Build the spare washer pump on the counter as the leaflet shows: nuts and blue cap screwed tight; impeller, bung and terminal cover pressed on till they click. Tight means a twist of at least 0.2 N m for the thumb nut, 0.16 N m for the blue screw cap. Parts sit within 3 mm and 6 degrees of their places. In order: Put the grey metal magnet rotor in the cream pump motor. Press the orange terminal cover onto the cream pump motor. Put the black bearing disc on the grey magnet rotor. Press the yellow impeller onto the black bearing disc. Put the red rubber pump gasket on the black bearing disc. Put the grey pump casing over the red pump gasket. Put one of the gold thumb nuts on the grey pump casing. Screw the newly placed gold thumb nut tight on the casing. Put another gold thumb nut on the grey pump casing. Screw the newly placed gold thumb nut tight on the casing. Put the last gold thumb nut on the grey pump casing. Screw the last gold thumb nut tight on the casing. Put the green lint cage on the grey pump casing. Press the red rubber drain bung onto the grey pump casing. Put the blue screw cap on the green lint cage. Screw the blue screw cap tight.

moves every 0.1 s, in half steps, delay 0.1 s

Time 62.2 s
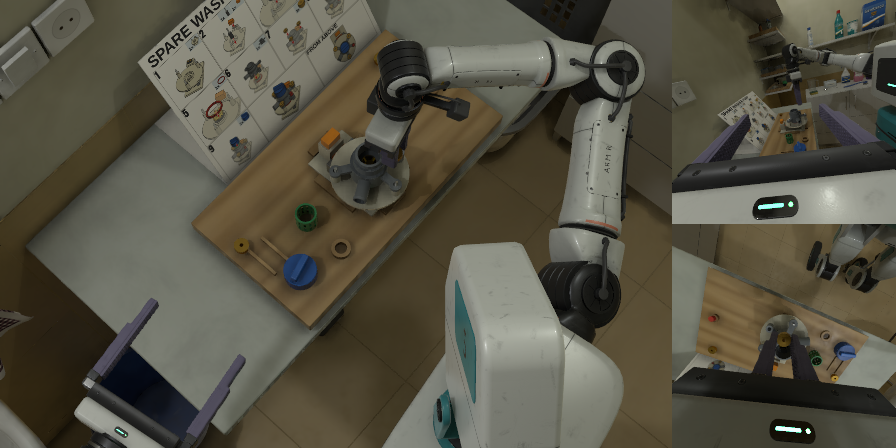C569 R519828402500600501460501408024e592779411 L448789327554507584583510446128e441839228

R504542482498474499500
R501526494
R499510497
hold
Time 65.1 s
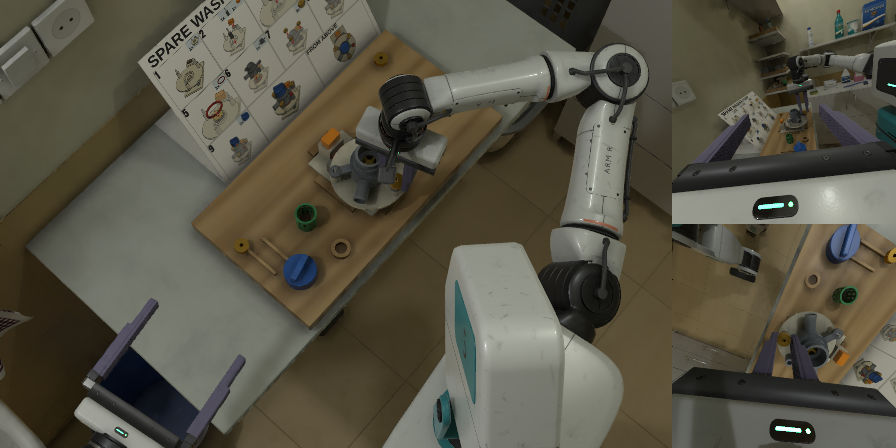C569 R519839400500600500422500562024e593781411 L448789327554507584583510446128e440839228

R497500501500610500500e503492499
R497500501500608500500
R497500501500608500500
R497500501500608500500
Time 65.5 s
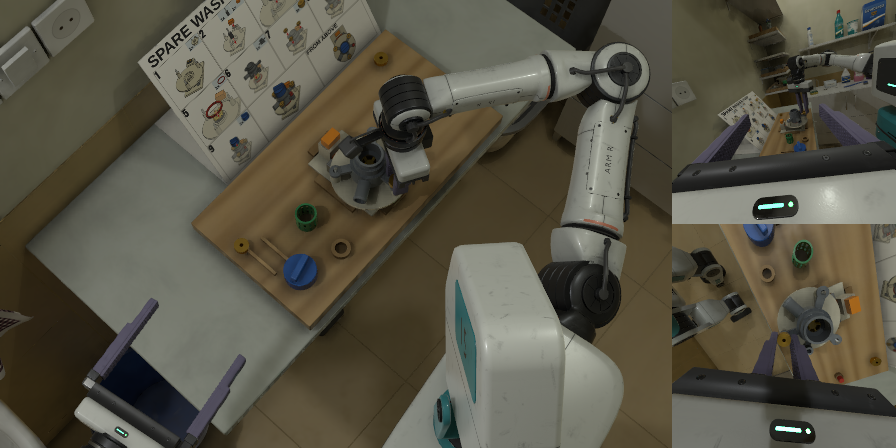C569 R519839400500600500494500600024e593780411 L448789327554507584583510446128e440839228

R499500502499608502500e503494497
R499498502501608503500
R499498502500610500500
R497498501500610500500
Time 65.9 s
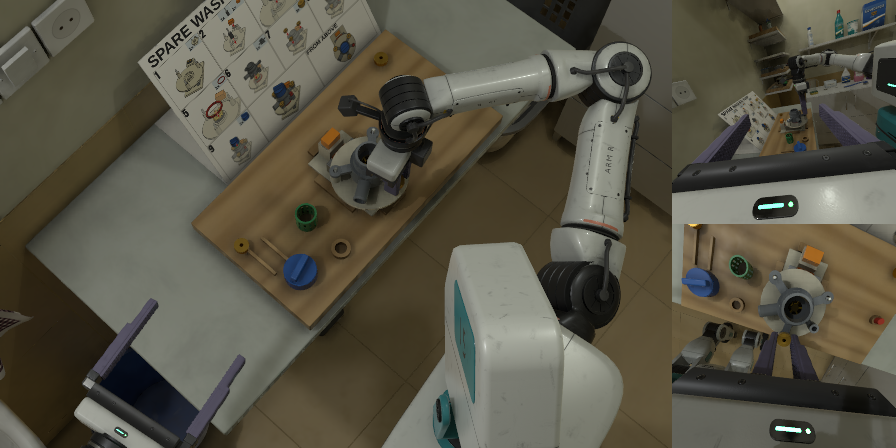C569 R519839400500600500577500564024e593779411 L448789327554507584583510446128e440839228

R499498502502608501500e501492498
R499498502502608501500
R499498502502608501500
R499498502500608500500
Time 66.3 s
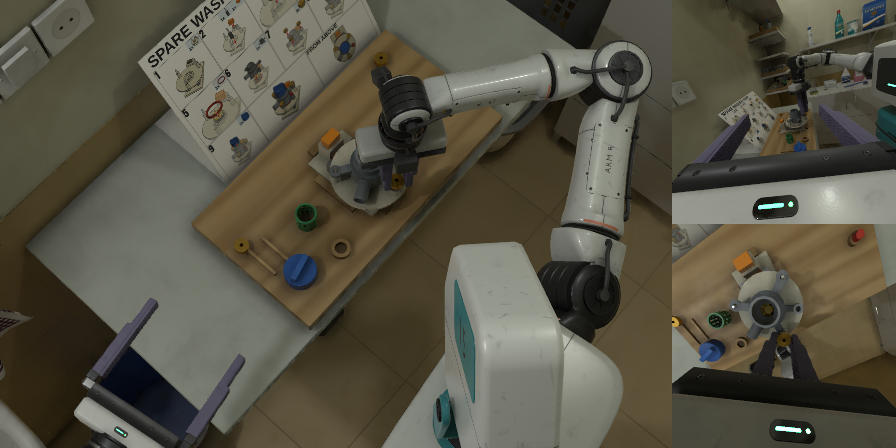C569 R519839400500600500600500497024e593778411 L448789327554507584583510446128e440839228

R499498502500608500500e501492498
R499498502500610500500
R499498502500610500500
R499498502500600500500e501492498
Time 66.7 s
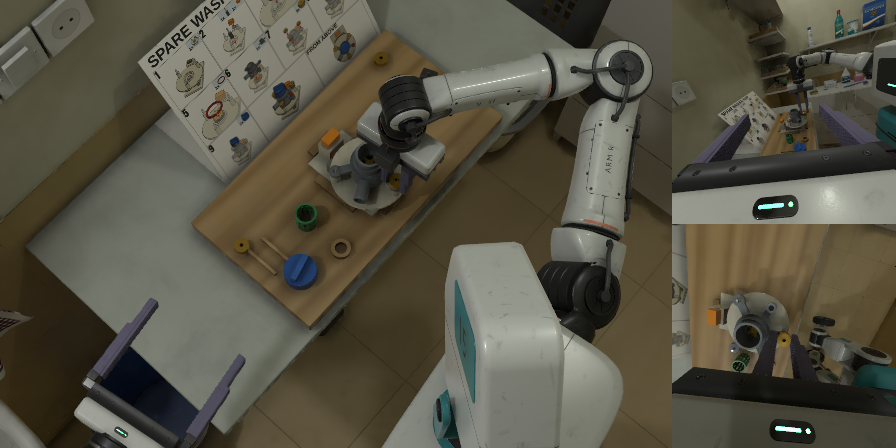C569 R519839400500600500564500423024e593777411 L448789327554507584583510446128e441839228

R499498502500562500500
hold
hold
R499498502502500501500
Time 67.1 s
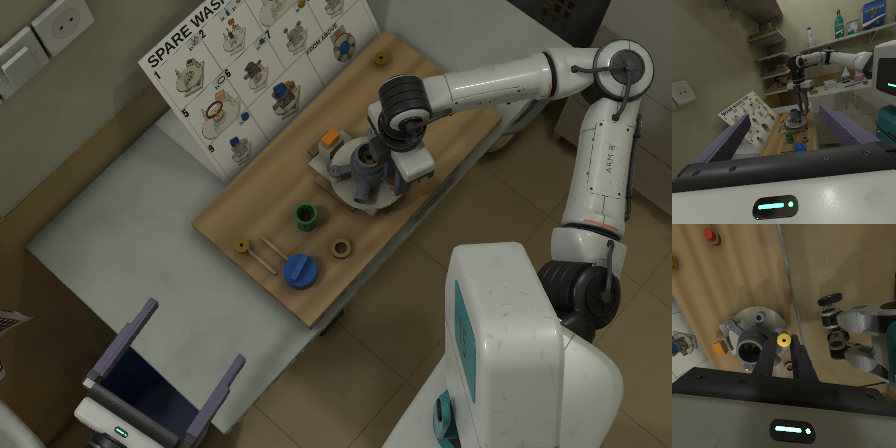C569 R519839400500600500541500409024e593776410 L448789327554507584583510446128e441839228

hold
hold
R499498502500500500510
R499498502500500500507
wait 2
R501500498500490500500
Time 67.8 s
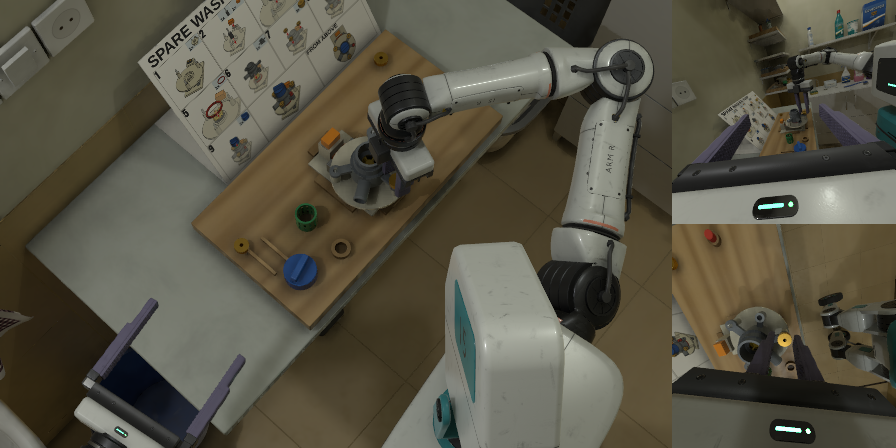C569 R519839400500600500540500409033e593776410 L448789327554507584583510446128e441839228

R501500498500452500500
R500500500500412500500
R500500500500396500500
R502500501500392500500e500502500
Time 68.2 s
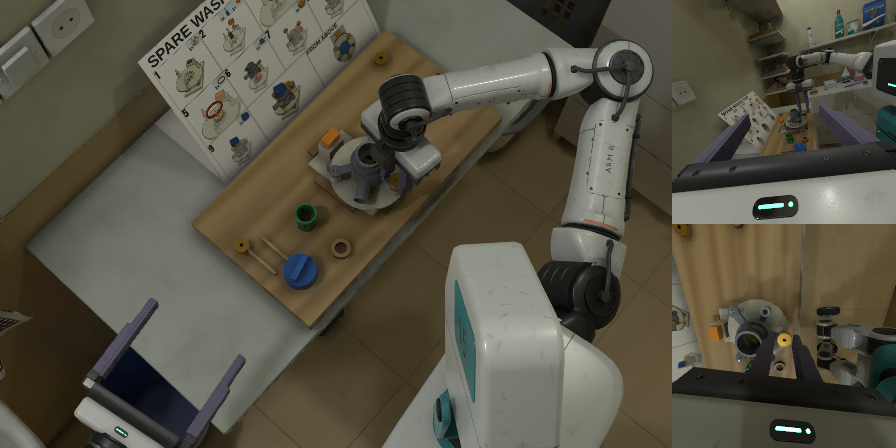C569 R519839400500600500577500436031e593778411 L448789327554507584583510446128e441839228

R502500501502392501500
R500500500502392501500
R500502500500392500500
R500500500500392500500e500500500
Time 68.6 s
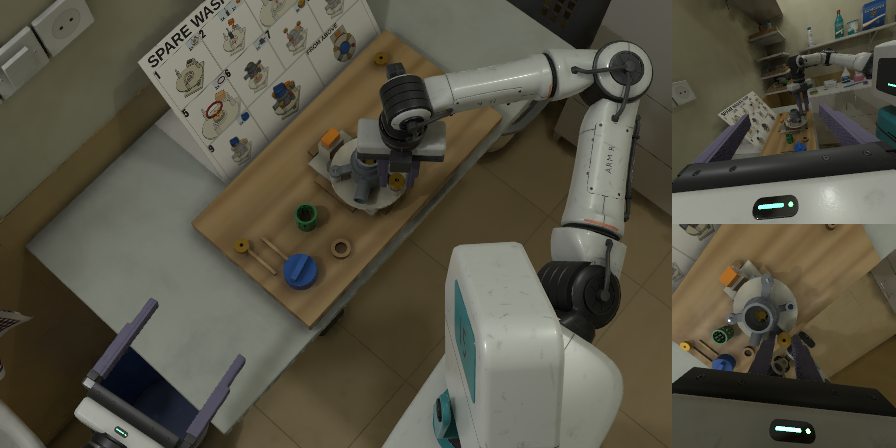C569 R519839400500600500597500524031e593779411 L448789327554507584583510446128e441839228

R500500500500392500500
R498500499500390500500
R500500500500392500500
R500500500500392500500e500500500
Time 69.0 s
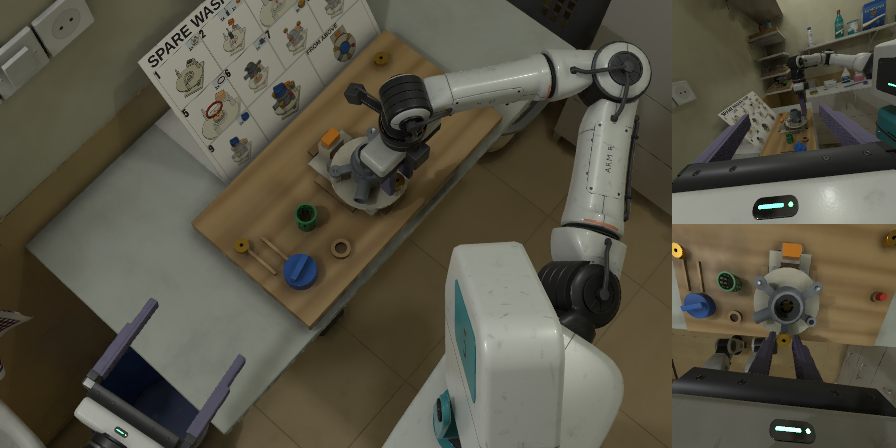C569 R519839400500600500548500588031e593780411 L448789327554507584583510446128e441839228

R500500500500392500500
R500500500500392500500
R500500500500392500500
R500500500500392500500e500500500
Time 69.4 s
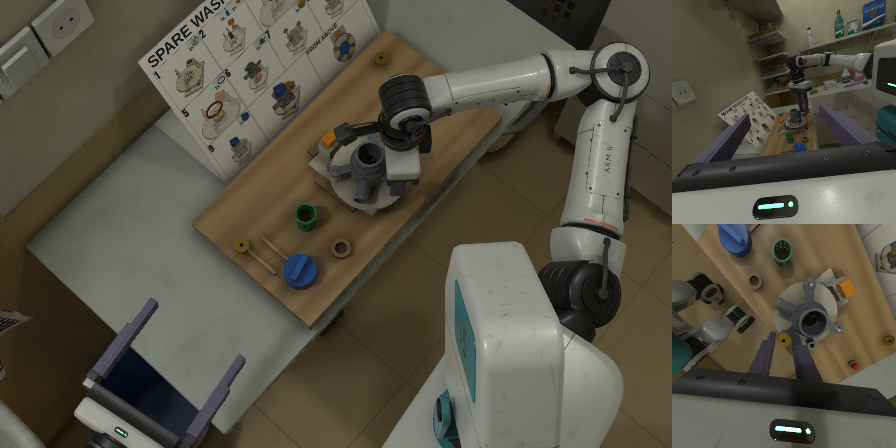C569 R519839400500600500467500594031e593781411 L448789327554507584583510446128e441839228

R500500500502392501500
R500500500502390501500
R500500500500390500500
R500500500500392500500e498500499
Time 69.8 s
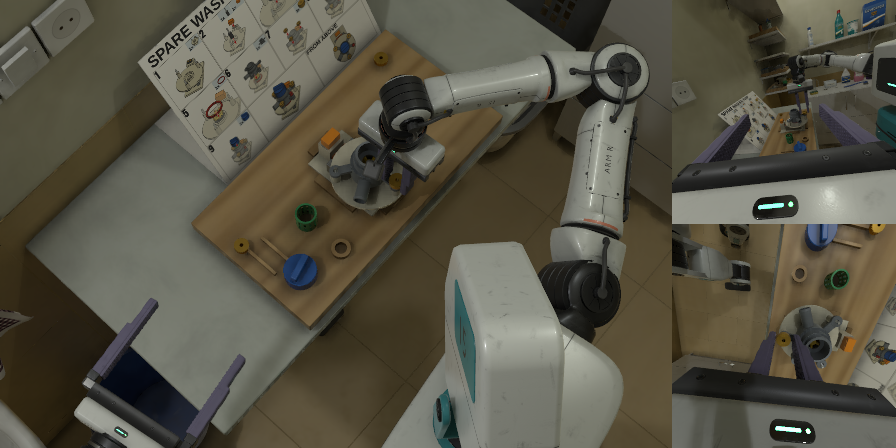C569 R519839400499600500408499539031e593781412 L448789327554507584583510446128e441839228

R500500500501392498500
R500500500501392498500
R500500500500392500500
R500500500500392500500e500500500
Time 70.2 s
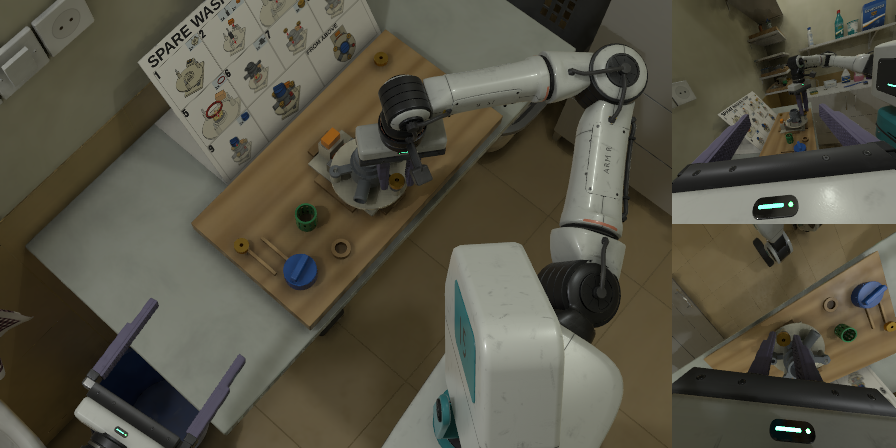C569 R519839400500600500405500468031e593782412 L448789327554507584583510446128e440839228

R500500500500392500500
R500500500500392500500
R502500501501392498500
R500500500502398501500e500500500
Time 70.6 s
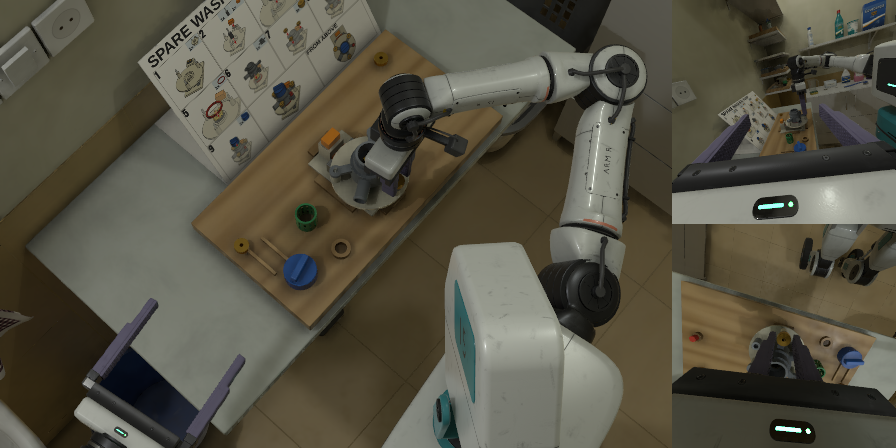C569 R519839400500600500470500405031e593783412 L448789327554507584583510446128e440839228

R498500499500438500500
R500500500500480500500
hold
R500500500500500500469
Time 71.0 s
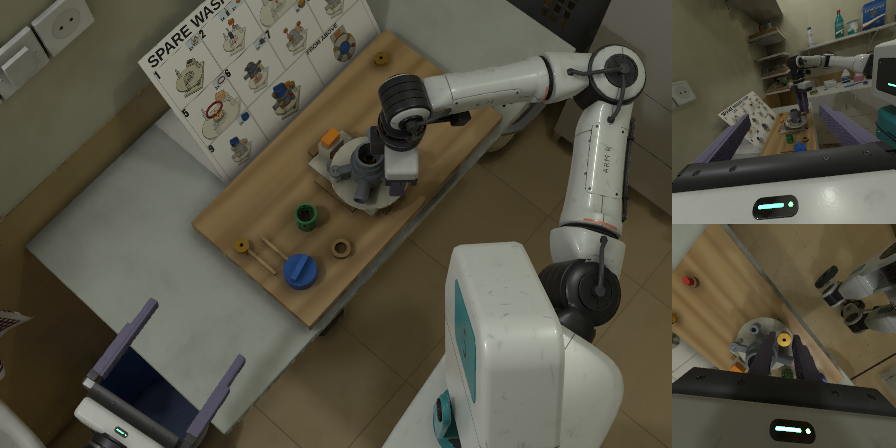C569 R519839400500600500498500400031e593783412 L448789327554507584583510446128e441839228

hold
hold
hold
R499500502500508500500
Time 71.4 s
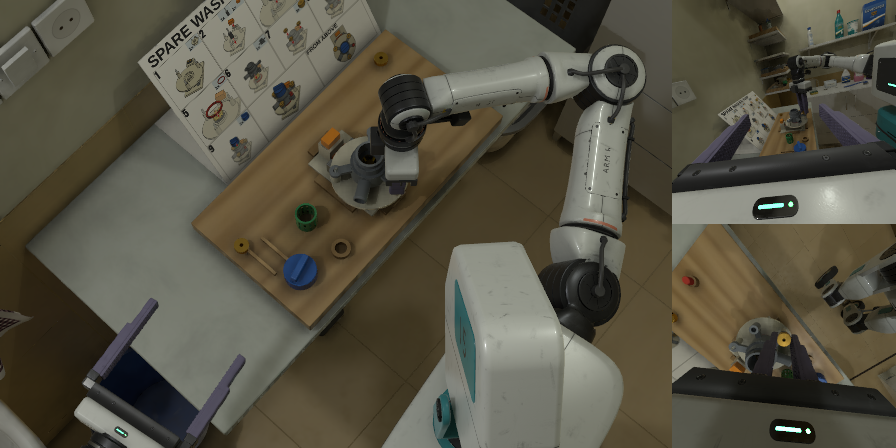C569 R519839400500600500498500400024e593783412 L448789327554507584583510446128e441839228

R499500502500546500500
R500500500500588500500
R500500500500606500500
R500500500500608500500e501492498
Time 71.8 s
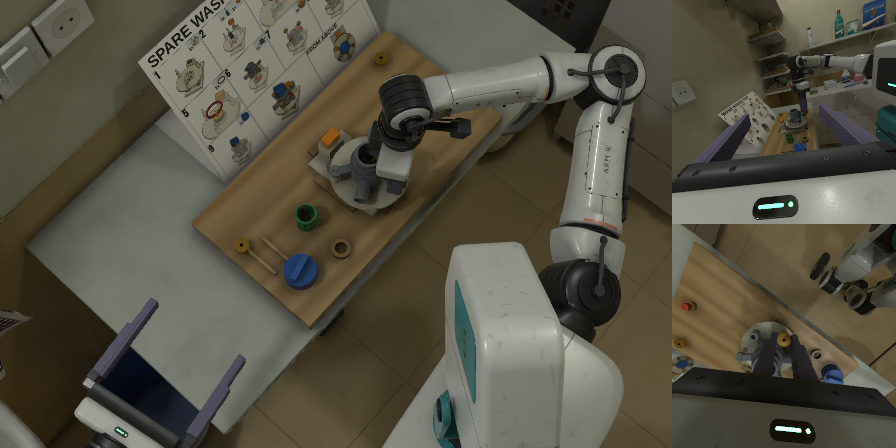C569 R519839400500600500445500416024e593783412 L448789327554507584583510446128e441839228

R500500500500608500500
R500500500500610500500
R500500500500610500500
R500500500500608500500e501492498
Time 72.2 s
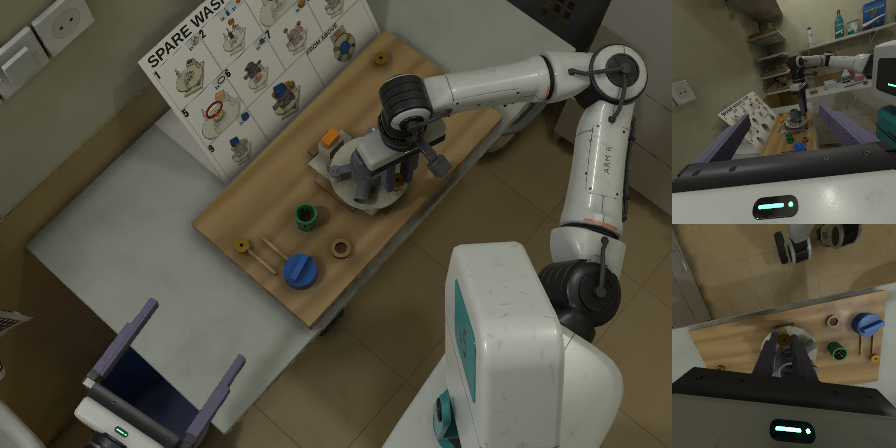C569 R519839400500600500401500485024e593782412 L448789327554507584583510446128e441839228

R498500499500608500500
R498500499500610500500
R498500499500610500500
R498500499500608500500e498494499
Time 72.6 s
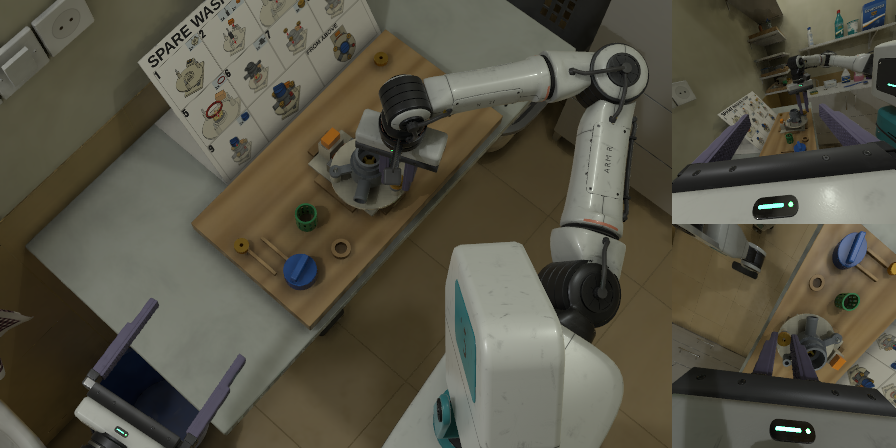C569 R519839400500600500417500555024e593781411 L448789327554507584583510446128e440839228

R498500499499608502500
R497500501499610502500
R497498501499610502500e501494498
R497498501499608502500
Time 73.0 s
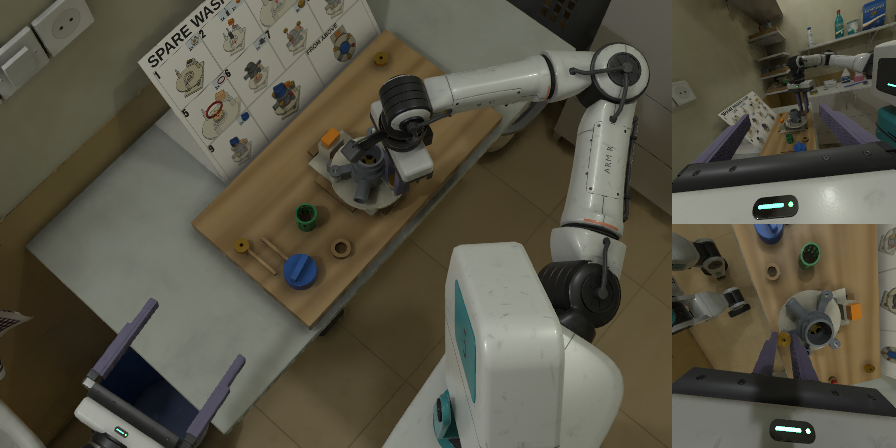C569 R519839400500600500495500600024e593780411 L448789327554507584583510446128e440839228

R497498501499608502500
R497498501499610502500
R497498501499610502500e499492497
R497498501499608502500
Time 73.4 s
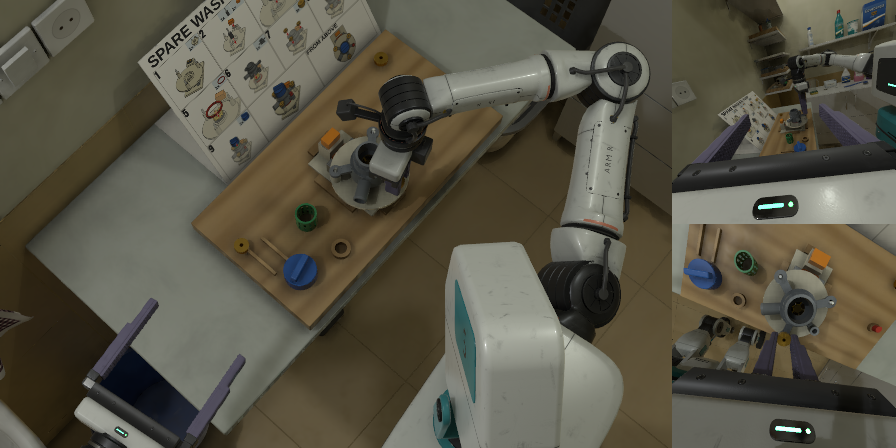C569 R519839400500600500563500577024e593779411 L448789327554507584583510446128e441839228

R497498501499608502500
R499498502499610502500
R499498502500610500500e503488497
R499498502500610500500
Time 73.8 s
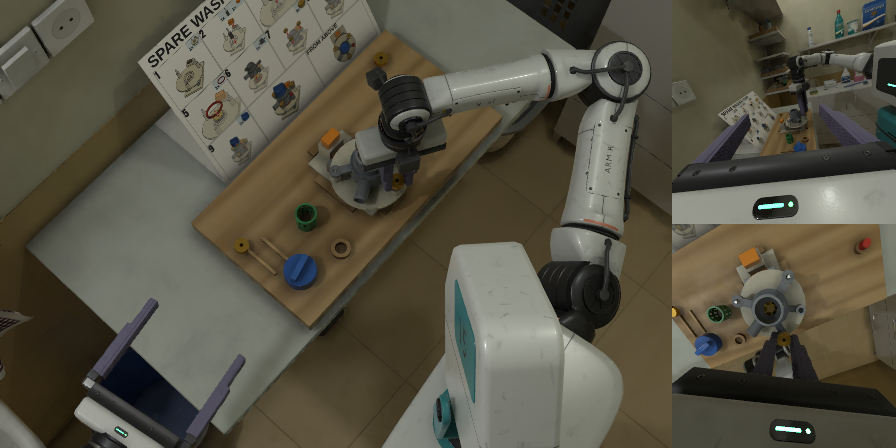C569 R519839400500600500600500505024e593778411 L448789327554507584583510446128e440839228

R499498502502610501500
R499498502502608501500
R499498502500608500500
R499498502500602500500e501492498
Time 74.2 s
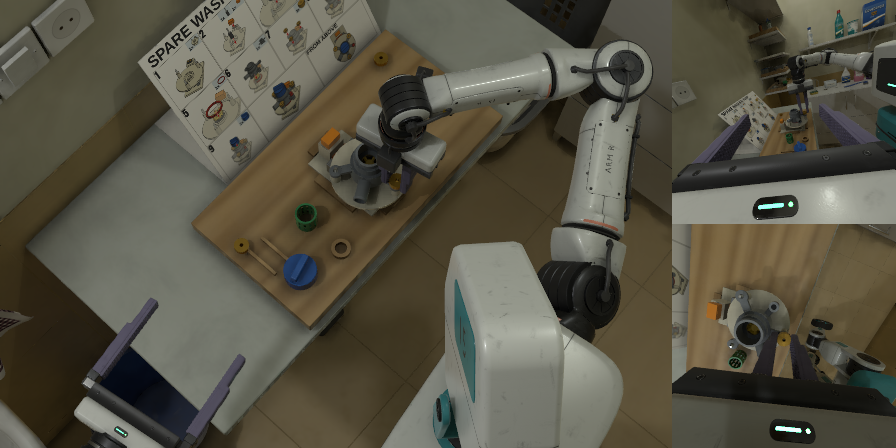C569 R519839400500600500571500429024e593777411 L448789327554507584583510446128e440839228

R499498502500562500500
R499498502500522500500
hold
hold
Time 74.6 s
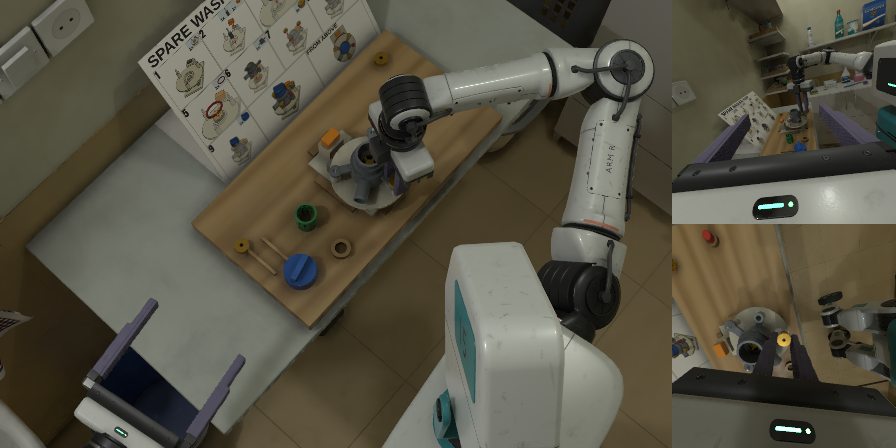C569 R519839400500600500538500408024e594776410 L448789327554507584583510446128e441839228

R499498502500498500510
R499498502500498500507
hold
hold
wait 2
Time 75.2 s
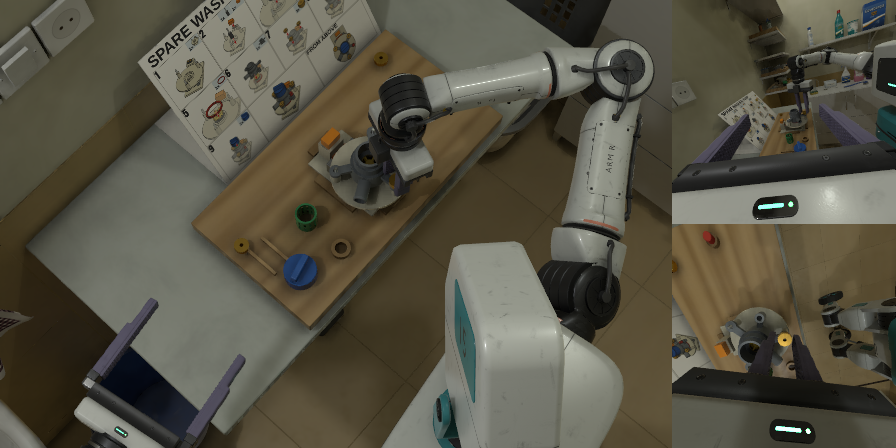C569 R519839400500600500539500408031e593776410 L448789327554507584583510446128e441839228

R501500498500492500500
R501500498500454500500
R500502500500412500500
R500502500500394500500
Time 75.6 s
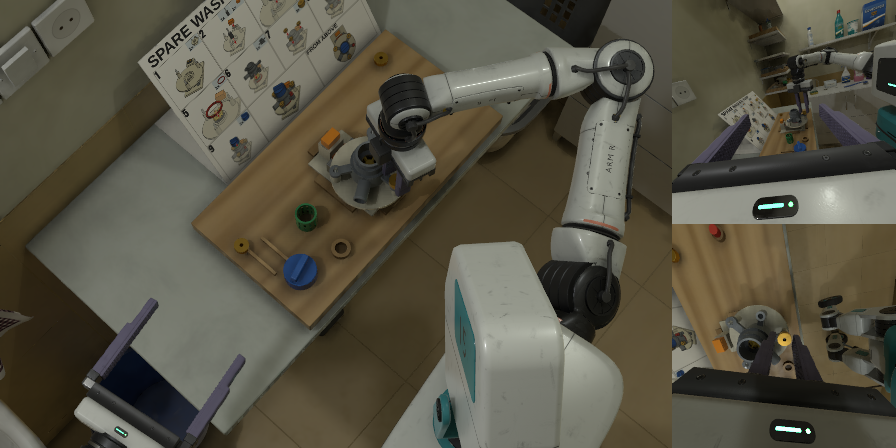C569 R519839400500600500568500427031e593777411 L448789327554507584583510446128e441839228

R502500501502392501500e503500499
R502498501502392501500
R500498500500390500500
R500502500500390500500
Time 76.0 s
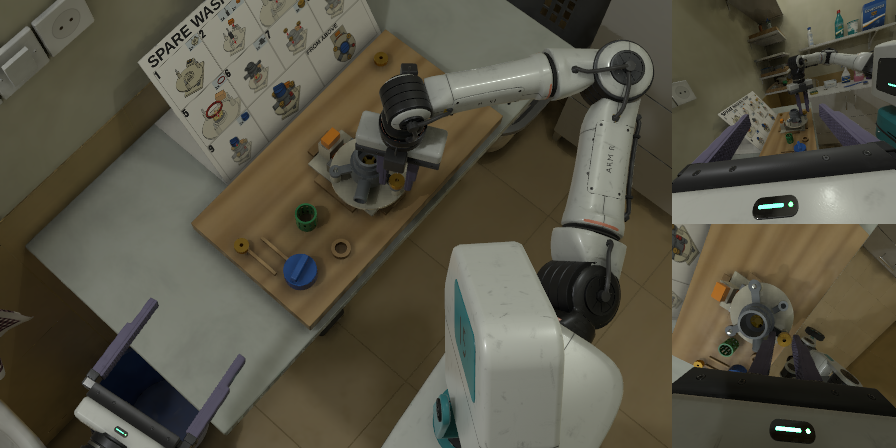C569 R519839400500600500600500491031e593778411 L448789327554507584583510446128e441839228

R499500502500392500500
R500500500500392500500e500500500
R498500499502390501500
R500500500502390501500
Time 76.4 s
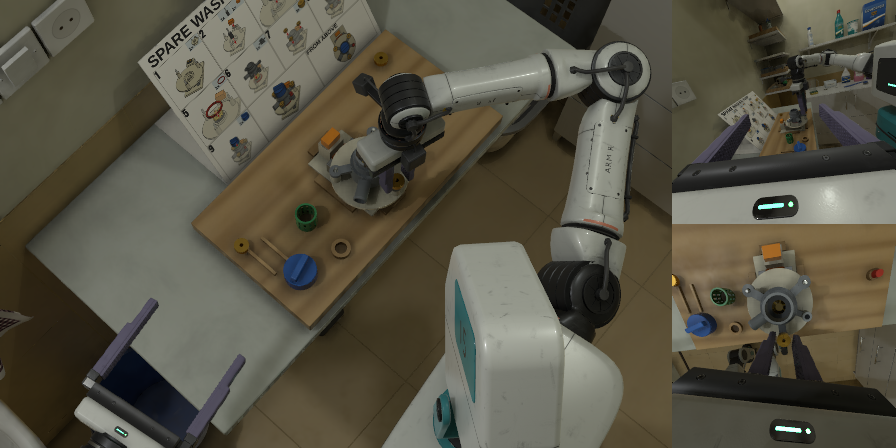C569 R519839400500600500573500568031e593779411 L448789327554507584583510446128e440839228

R500500500500392500500
R500500500500392500500e500500500
R500500500500392500500
R501500498500392500500
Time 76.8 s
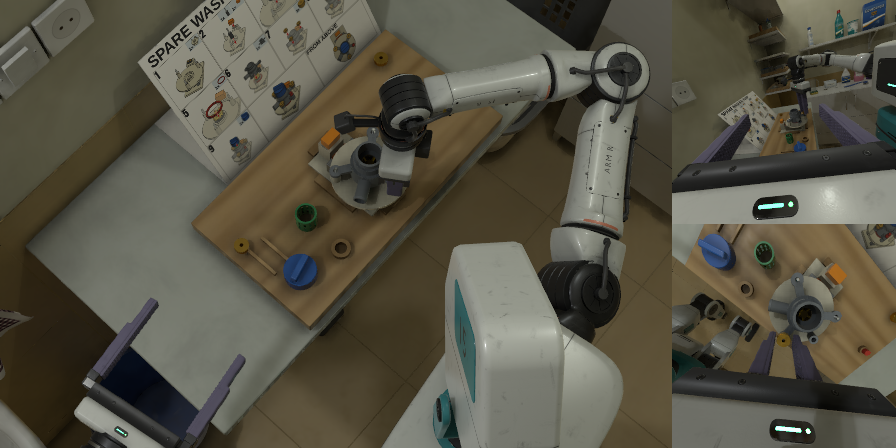C569 R519839400499600500488500599031e593780411 L448789327554507584583510446128e441839228

R500500500500390500500
R500500500500390500500e500500500
R500500500500392500500
R500500500502392501500
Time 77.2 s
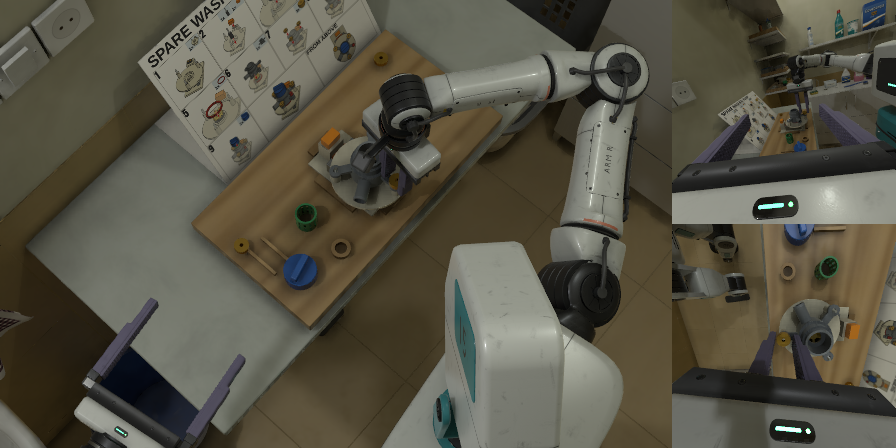C569 R519839400499600500425500566031e593781411 L448789327554507584583510446128e441839228

R500500500502392501500
R500500500501392498500e497500501
R500500500501390498500
R500500500500390500500
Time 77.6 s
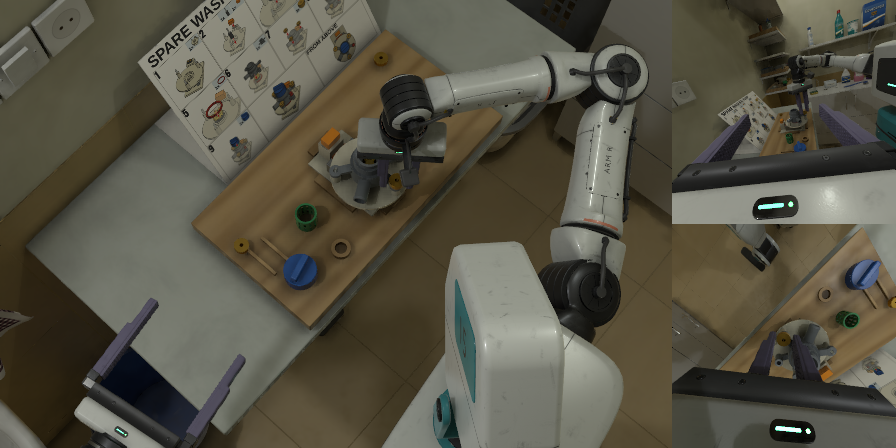C569 R519839400500600500402500478031e593782412 L448789327554507584583510446128e440839228

R500500500500392500500
R500500500500392500500e500498500
R500500500500392500500
R500500500502392501500
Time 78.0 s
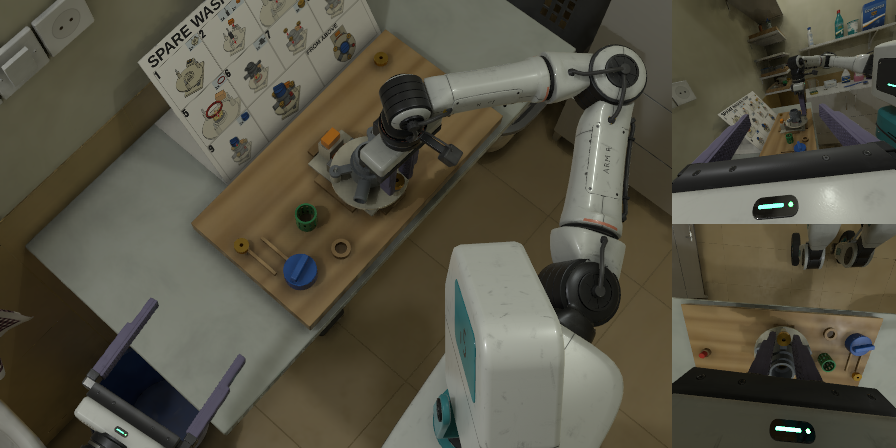C569 R519839400499600500451499413031e593782412 L448789327554507584583510446128e441839228

R499500502503398499500
R500500500501436498500
hold
R500500500500498500500
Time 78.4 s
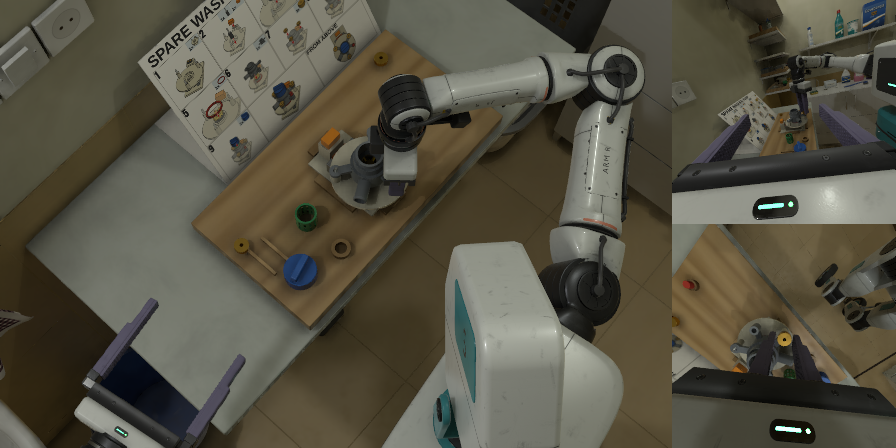C569 R519839400500600500498500400031e592783412 L448789327554507584583510446128e441839228

R500500500500500500469
hold
hold
hold
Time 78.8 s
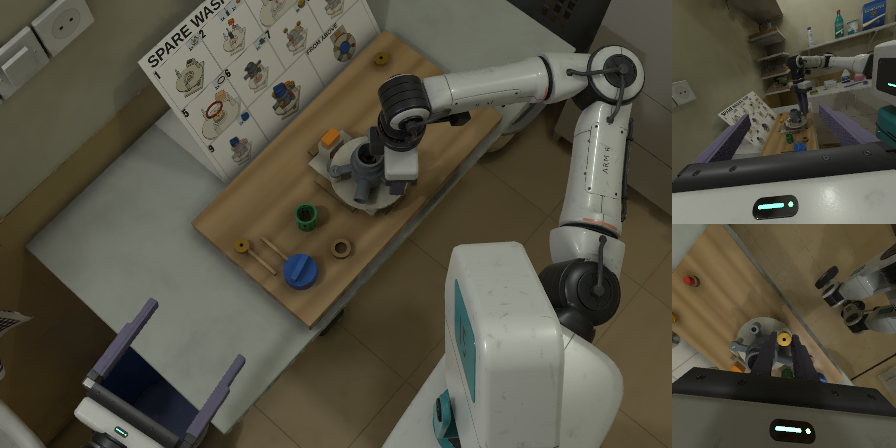C569 R519839400500600500498500400024e592783412 L448789327554507584583510446128e441839228

R502500501500508500500
R502500501500548500500
R500500500500588500500e505490498
R500500500500606500500
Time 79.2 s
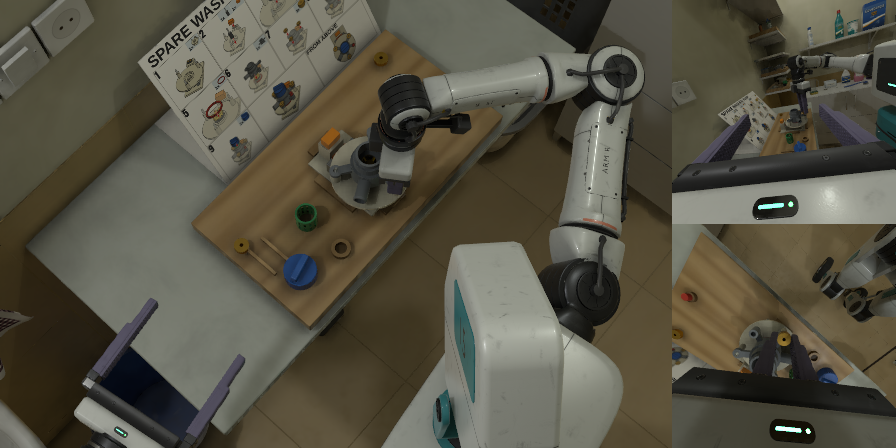C569 R519839400500600500454500411024e593782412 L448789327554507584583510446128e441839228

R500500500500608500500
R500500500500608500500
R500500500500608500500
R500500500500610500500e503494499
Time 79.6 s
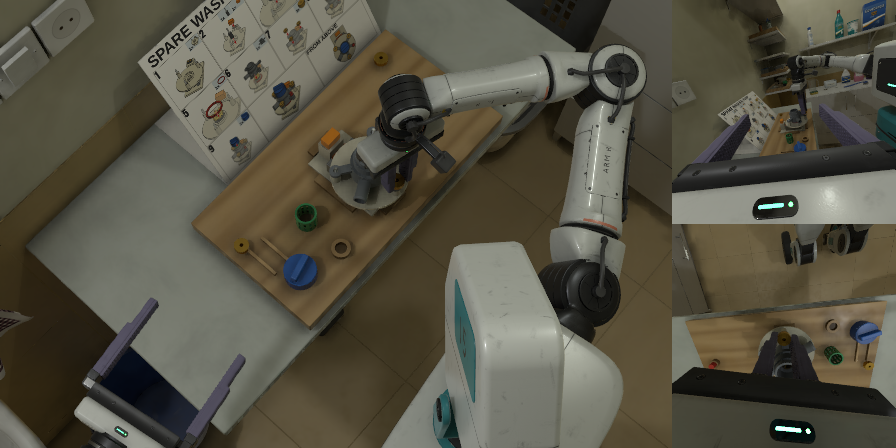C569 R519839400500600500407500464024e593782412 L448789327554507584583510446128e440839228

R500500500500610500500
R498500499500608500500
R498500499500608500500
R498500499499610502500e503492497
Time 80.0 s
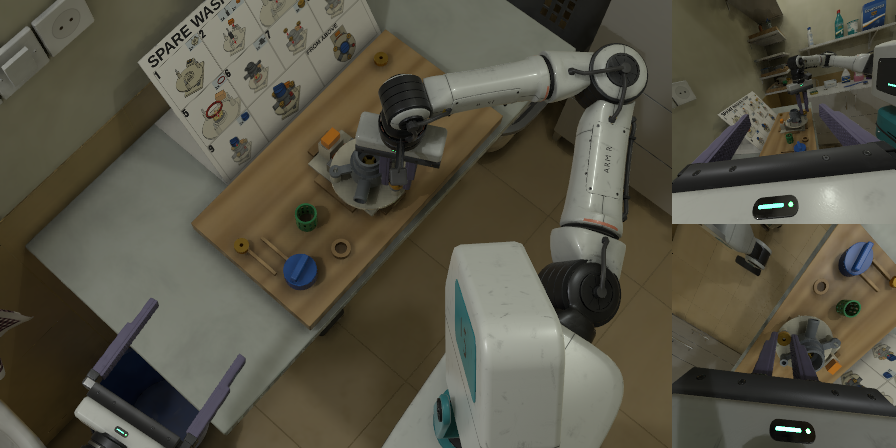C569 R519839400500600500411500546024e593781412 L448789327554507584583510446128e441839228

R498500499499610502500
R498500499500608500500
R498500499500608500500
R497500501499608502500e501494498
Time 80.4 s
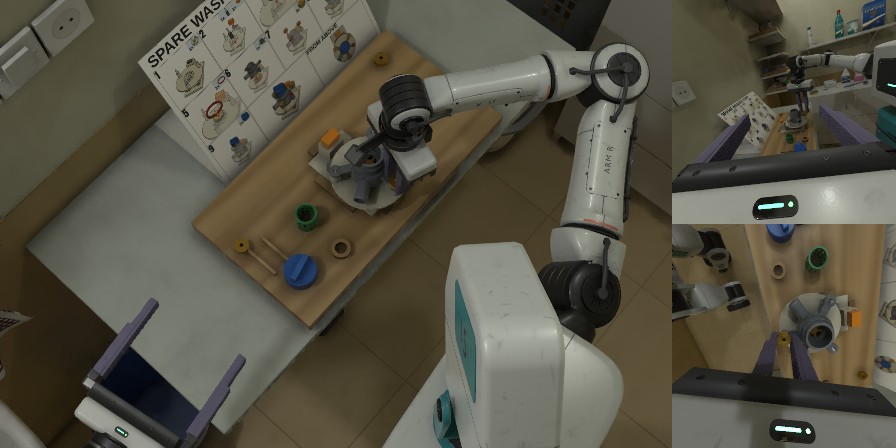C569 R520839400500600500474500597024e593780411 L448789327554507584583510446128e440839228

R497500501499610502500
R497500501499610502500
R497500501500608500500
R497500501500608500500e501492498
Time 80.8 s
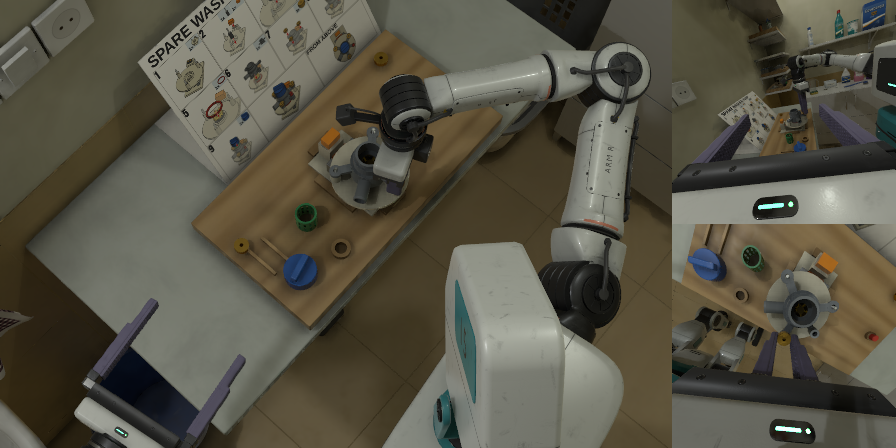C569 R520839400500600500554500584024e593780411 L448789327554507584583510446128e441839228

R497500503502610501500
R497500503502610501500
R497500503502610501500
R498500504502610501500e501492498
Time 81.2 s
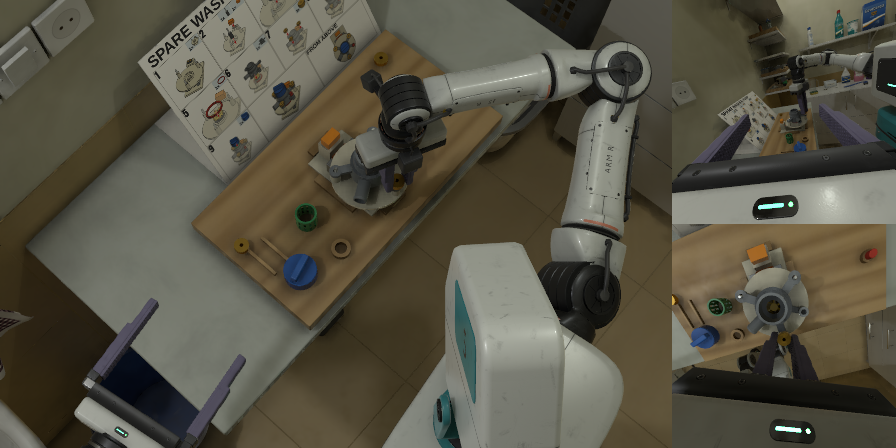C569 R519839400500600500599500515024e593779411 L448789327554507584583510446128e440839228

R498500504502608501500
R498500504502608501500
R498498504500610500500
R499498502500610500500e501492498
